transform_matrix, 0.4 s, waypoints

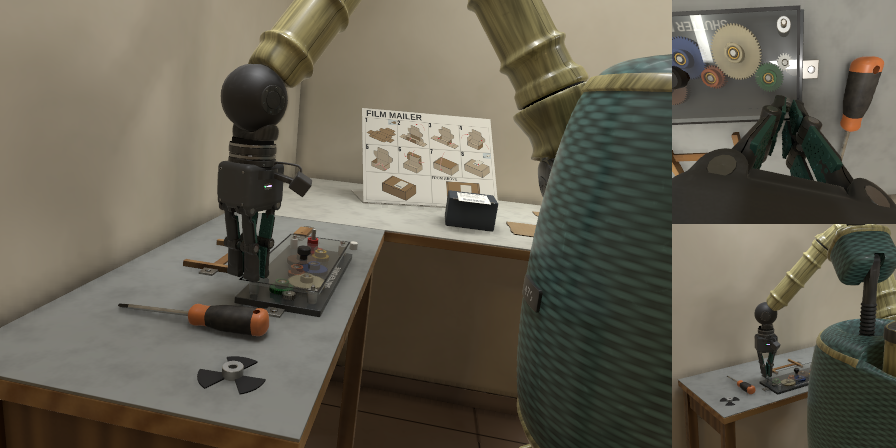R 572 -68 50, -1 1 -100, 42 91 0, 8. Base. Camera 405 589 293, 7 -97 -25, -99 -9 9
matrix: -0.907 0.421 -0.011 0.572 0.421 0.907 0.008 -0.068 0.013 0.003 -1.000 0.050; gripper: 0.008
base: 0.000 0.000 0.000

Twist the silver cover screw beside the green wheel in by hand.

matrix: -0.181 0.983 -0.004 0.565 0.983 0.181 -0.006 -0.078 -0.005 -0.005 -1.000 0.049; gripper: 0.007
